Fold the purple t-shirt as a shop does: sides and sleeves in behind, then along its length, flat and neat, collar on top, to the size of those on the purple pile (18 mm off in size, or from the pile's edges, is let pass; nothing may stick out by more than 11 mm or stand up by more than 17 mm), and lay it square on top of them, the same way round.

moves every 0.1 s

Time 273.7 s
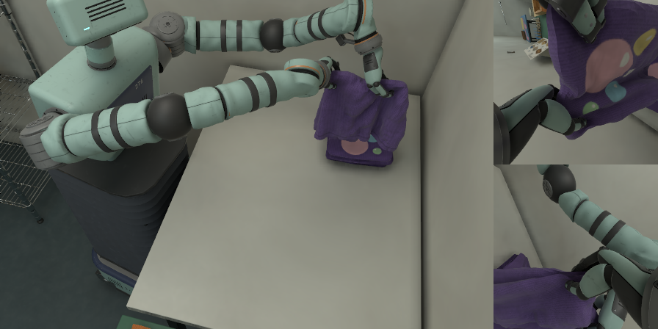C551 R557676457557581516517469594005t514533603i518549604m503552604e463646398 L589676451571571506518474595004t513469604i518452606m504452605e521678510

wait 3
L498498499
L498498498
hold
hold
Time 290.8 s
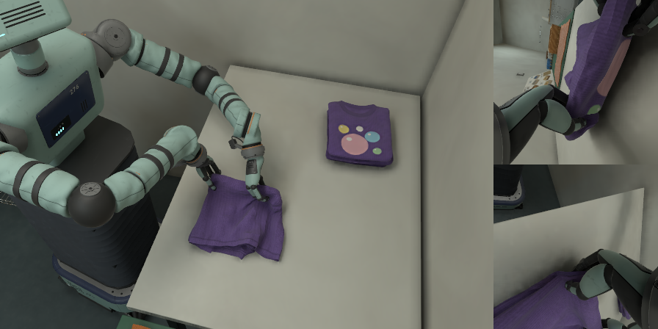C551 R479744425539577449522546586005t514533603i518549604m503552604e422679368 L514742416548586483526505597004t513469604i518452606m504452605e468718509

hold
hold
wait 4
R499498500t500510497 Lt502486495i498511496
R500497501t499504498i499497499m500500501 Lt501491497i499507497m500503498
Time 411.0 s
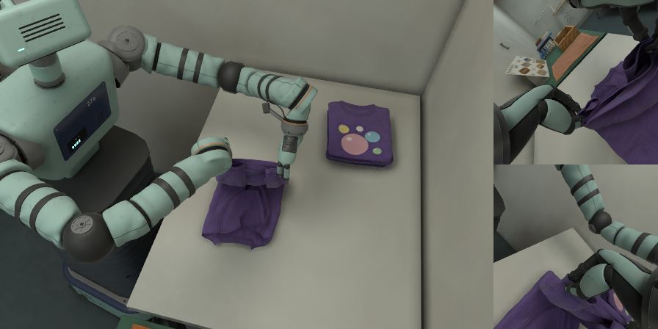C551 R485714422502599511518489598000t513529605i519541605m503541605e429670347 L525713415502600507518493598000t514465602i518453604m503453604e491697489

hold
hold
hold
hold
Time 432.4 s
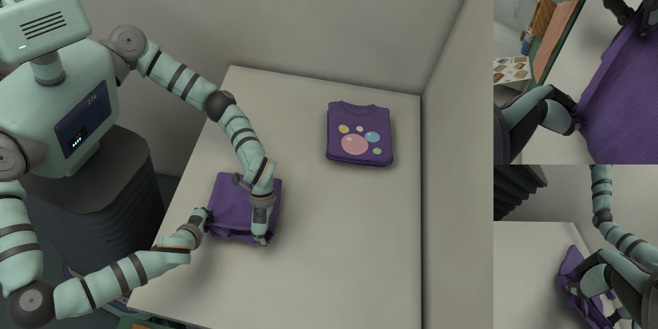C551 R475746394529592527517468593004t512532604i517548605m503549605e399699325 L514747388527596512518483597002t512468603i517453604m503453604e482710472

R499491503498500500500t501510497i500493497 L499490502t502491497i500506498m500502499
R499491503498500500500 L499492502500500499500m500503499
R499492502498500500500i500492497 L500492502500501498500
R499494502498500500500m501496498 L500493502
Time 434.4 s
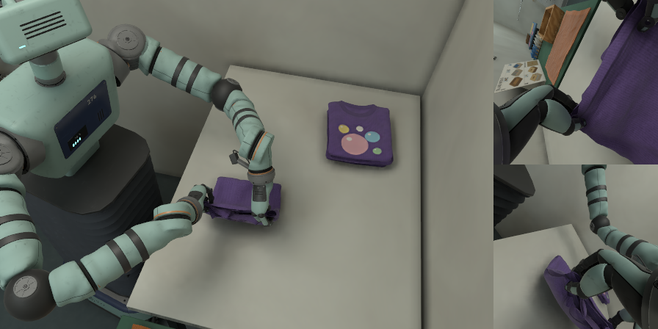C551 R476726398528594520517475595004t513531604i518548605m504548605e404685324 L515727391534594509517484597003t512469604i517453605m503453604e487703476

R501478508498500500500 L501478507499500498500
R501478508498500500500 L501476508
R501477510498500500500 L502475510499500498500
R502477511498501500500 L502476511499500498500
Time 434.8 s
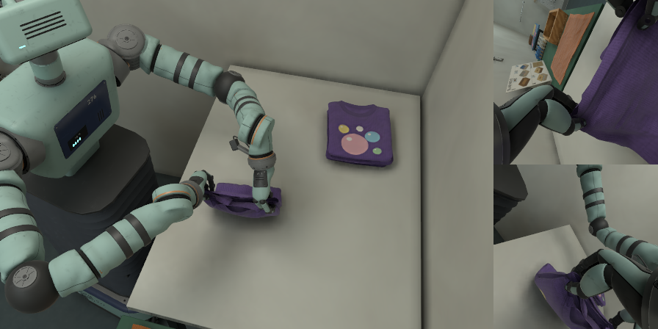C551 R477718401528595517517478596004t513531604i518548605m504548605e407679326 L516718394536593508517485597003t512469604i517453605m503453604e489698479

R502477512498501500500 L502476512499501498500
R502477513498500499500 L502476512499501498500
R503477512498500499500 L503476512499501498500
R503477512498501500500 L503476511499501498500
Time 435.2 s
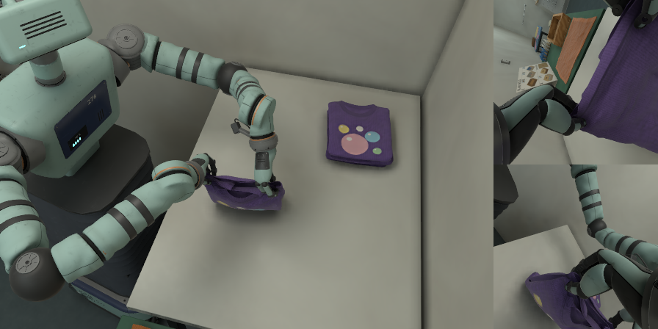C551 R479707407528595513518481597004t513531604i518548605m504548605e410672328 L518707400539592506518486597003t512469604i517453605m503453605e491694483

R504477512498501500500 L504476511499501498500
R504478512498501499500 L504476511500501497500
R505478512498501499500 L505478510500501497500
R505479511498501500500 L506479509499501497500
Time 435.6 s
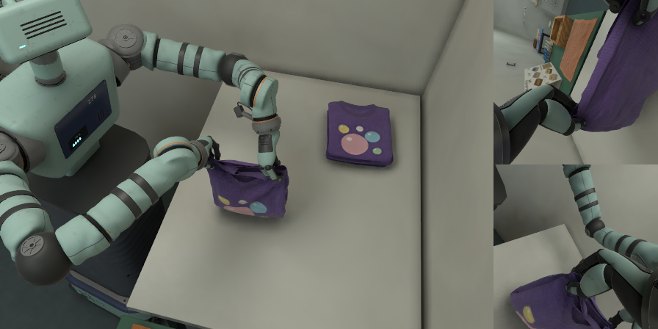C551 R481699411529595510519484597004t513531604i518548605m504548605e415665332 L520698403543590505519486597003t512469604i517453605m503453605e492688486

R505480508498500500500 L505480506499501497500
R505481505498500499500 L504481503500501497500
R505482501499501499500 L504482500500501497500
R505483499500502499500 L505483498500502497500
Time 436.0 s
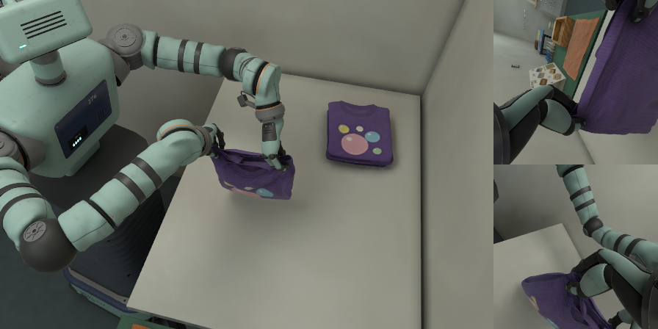C551 R484691413529595507520486597004t513531604i518548605m504548605e417660336 L523690405547588503520486597003t512469604i517453605m503453605e493684486

R505484498500502499500 L505485497499502497500
R506485498 L505487497
R506487498500501499500 L505488497499501498500
R506488498 L505489496500501497500
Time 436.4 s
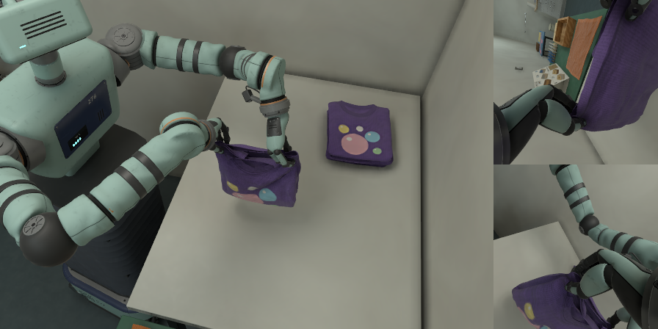C551 R487685412531595507522486597004t513531604i518548605m504548605e418657337 L526685403550587501522486597003t512469604i517453605m503453605e493680484

R505489498500501499500 L504490496500501498500
R504491498 L503492496499501498500
L501495498
R499497500500501500500
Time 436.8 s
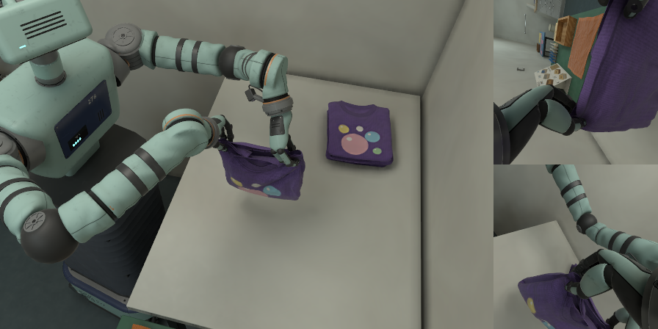C551 R489683411531595506523486596004t513531604i518548605m504548605e419656339 L527682402552586500523486596003t512469604i517453605m503453604e493679482

L499498501
hold
hold
hold
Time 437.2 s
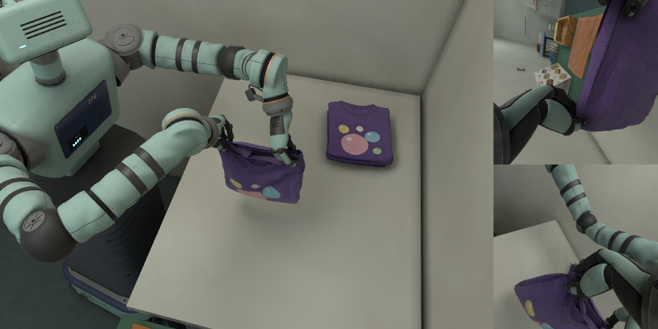C551 R489683411531595506523486596004t513531604i518548605m504548605e418656338 L527682402552586500523486596003t512469604i517453605m503453604e493679482

L498499500
hold
R498499500
L499498500
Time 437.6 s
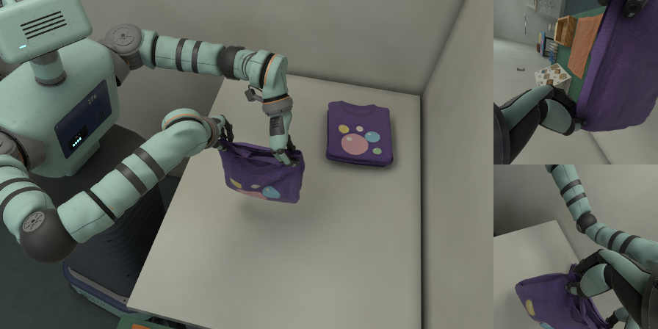C551 R489683411531595506523486596004t513531604i518548605m504548605e418656338 L527683402552586500523486596003t512469604i517453605m503453604e493679482

hold
hold
hold
hold
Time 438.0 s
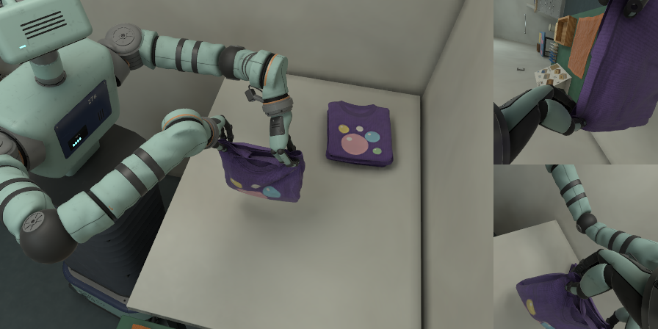C551 R489683411531595506523486596004t513531604i518548605m504548605e418656338 L527682401552586500523486596003t512469604i517453605m503453604e493679481

hold
hold
hold
hold
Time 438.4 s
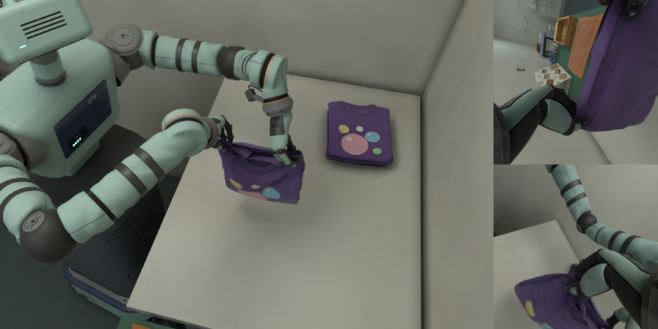C551 R489683411531595506523486596004t513531604i518548605m504548605e418656338 L527682401552586500523486596003t512469604i517453605m503453604e493679481

hold
hold
R499497501 L498497501
Re503503501 Le501503495
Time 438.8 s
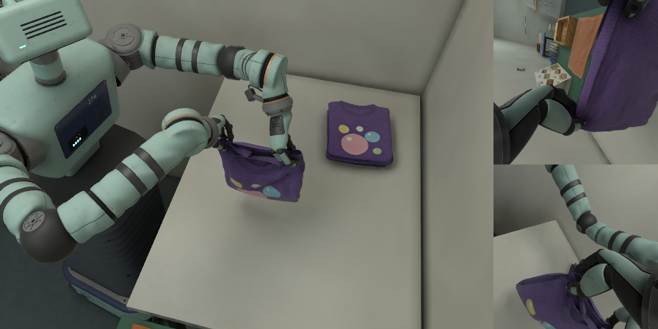C551 R489683411531595506523486596004t513531604i518548605m504548605e418656338 L527682401552586500522486596003t512469604i517453605m503453604e493679481

R498497501499500499500e503506500 Le503506494
Re504509499 L499498500e505507494
R499497500500500500500e505510499 Le506506494
R499497500e505511499 Le506506494
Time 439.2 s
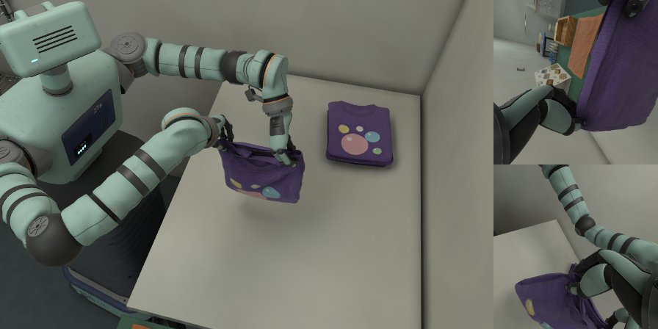C551 R489683411531595506523487596004t513531604i518548605m504548605e420659338 L527683401552586500523486596003t512469604i517453605m503453604e495682480

Re505511499 Le506506494
Re506511500 Le506507494
Re506512500 Le506508493
R498498501e507513500 Le506508493
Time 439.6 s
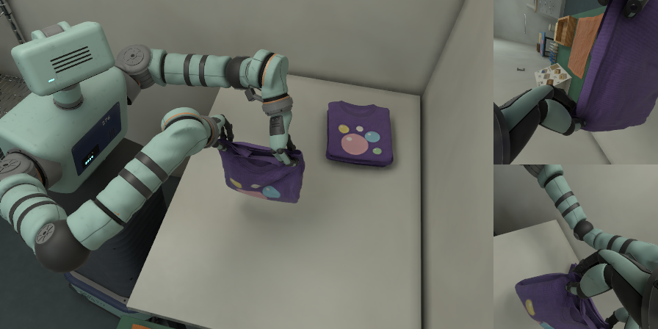C551 R489682411531595506523487596004t513531604i518548605m504548605e422663338 L527682401552586500523486596003t512469604i517453605m503453604e497685478

R499499500e506512500 L499499500e505507493
R499499500e505509500 Le504506495
Re503506500 L498498501500500500500
hold
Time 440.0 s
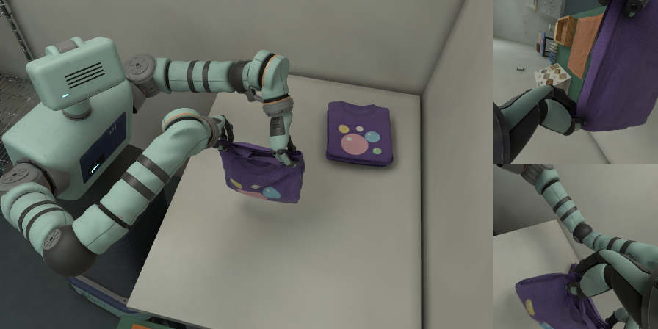C551 R489682411531595506523487596004t513531604i518548605m504548605e423667337 L527682401551586500523486596003t512469604i517453605m503453604e499687477

hold
hold
hold
L500500500
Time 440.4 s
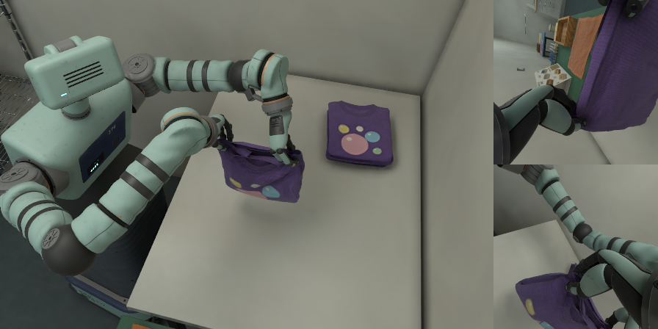C551 R489682411531595506523487596004t513531604i518548605m504548605e423667337 L527682401551586500523486596003t512469604i517453605m503453604e499687477

hold
B501504501
B504513504
B508526507
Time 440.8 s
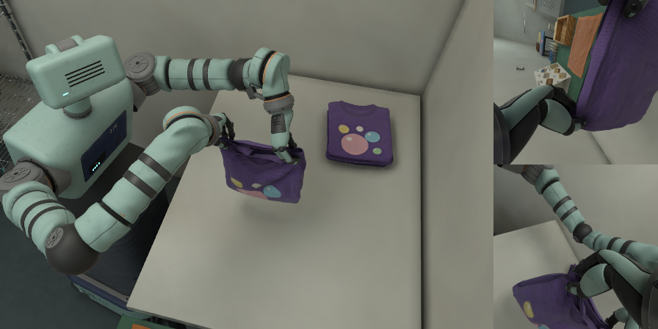C551 R491682413532595507522486596004t513531604i518548605m504548605e426667340 L529682404552585501522486597003t512469604i517453605m503453604e501687479

B512539510
B515549513
B516555515
B517558516
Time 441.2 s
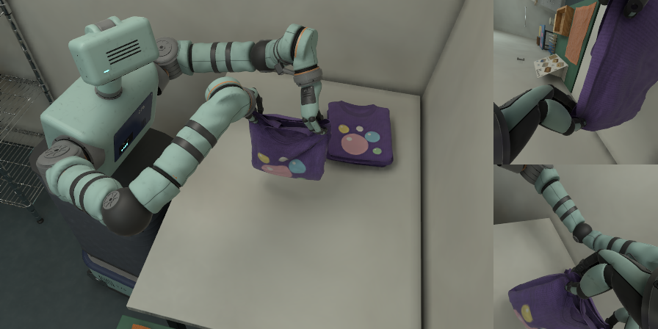C551 R510683437531595507518487597004t513531604i518548605m504548605e444667357 L548683429551586503518487597003t512469604i517453605m503453604e514687500

R496498499 B517557516
B515553515
B513547513
B511537511
